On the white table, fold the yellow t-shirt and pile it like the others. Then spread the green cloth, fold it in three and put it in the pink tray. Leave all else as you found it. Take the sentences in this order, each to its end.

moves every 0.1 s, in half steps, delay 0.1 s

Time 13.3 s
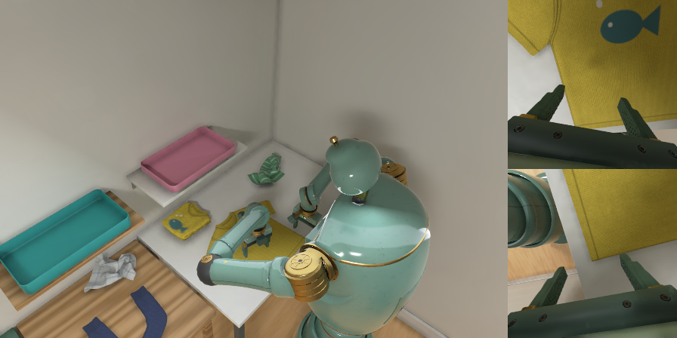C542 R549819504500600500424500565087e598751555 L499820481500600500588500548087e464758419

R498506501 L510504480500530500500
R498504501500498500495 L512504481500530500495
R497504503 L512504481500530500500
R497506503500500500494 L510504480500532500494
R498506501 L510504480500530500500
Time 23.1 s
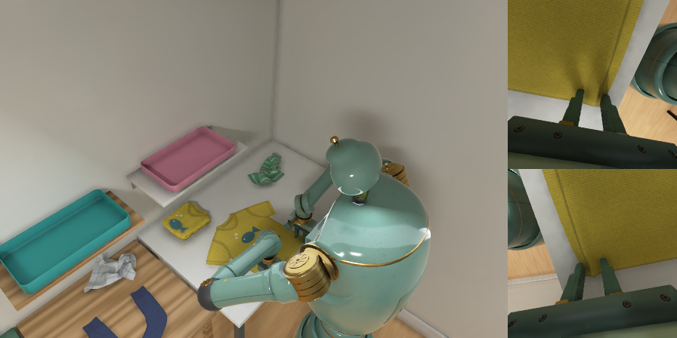C542 R546832506500600500422500562026e598758552 L510833459501600500579499438028e465767404

R500504500500500500497 L500504500499500502496
hold
L501504498500500500500
hold
R502504501500500500497 L500506500500500500496
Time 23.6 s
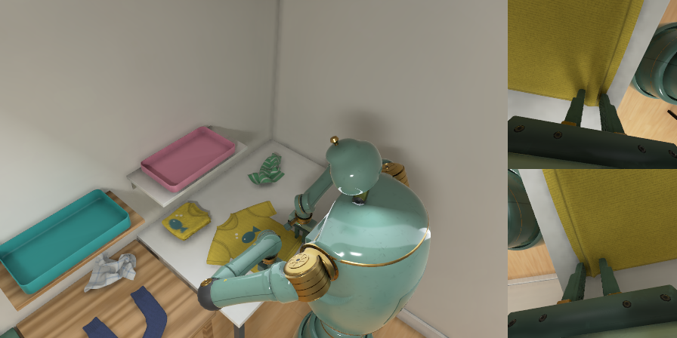C542 R546832506500600500422500562023e598758552 L510833459500600500579500438024e465767404

hold
L500504500500500500497
hold
R500504500501500498496 L501504498500500500497
hold
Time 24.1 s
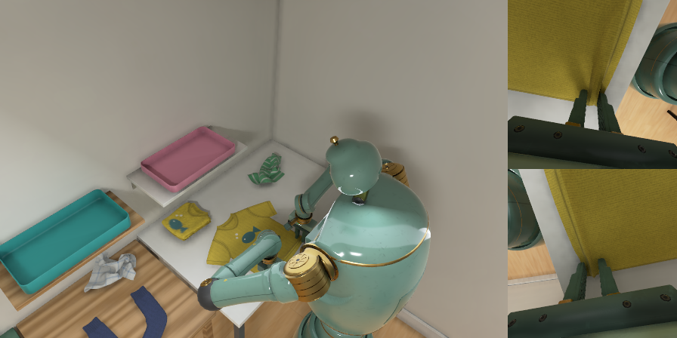C542 R546832506500600500422500562017e598758552 L510833459500600500579500438015e465767404

R502504501500500500497
hold
R502504501502500501497 L500506500500500500497
hold
hold
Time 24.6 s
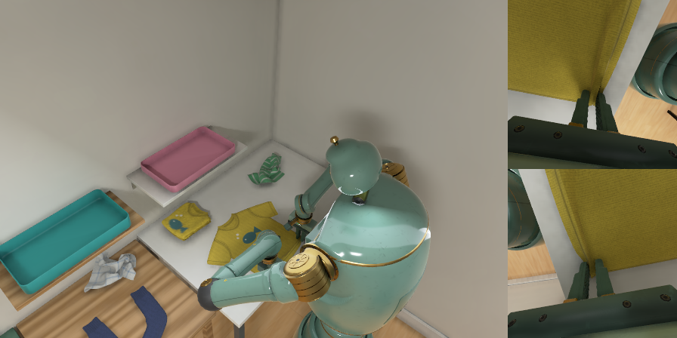C542 R546832506499600500422499562012e598758552 L510833459500600500579500438012e465767404

L500504500
R500504500500500500496 L501504498499500502495
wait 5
L500506500
hold
L501504498
hold
hold
hold
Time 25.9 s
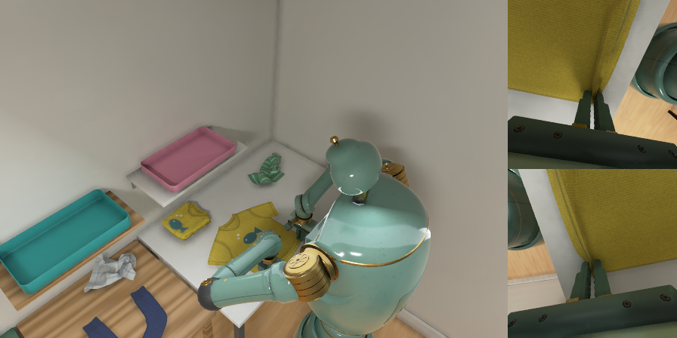C542 R546832506499600500422499562007e598758552 L510832459500600500579500438007e465767404

hold
L501506498
hold
hold
L501504498
hold
hold
R502502501
hold
R500504500
hold
hold
L500506500
hold
L501504498
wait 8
L501506498
hold
hold
L501504498
hold
hold
hold
L500506500
hold
hold
L501504498
hold
hold
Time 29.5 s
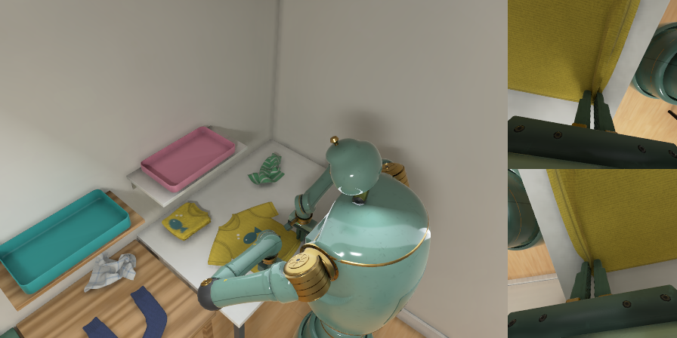C542 R546832506499600500422499562007e598758552 L510832459500600500579500438007e465767404

hold
hold
L501506498
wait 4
L501504498
hold
hold
R502502501499500498500 L501500498
R502496501 L500496500499500498500
R500488500 L498488501
R498482501500500500495 L495480503
R496476501 L494476505
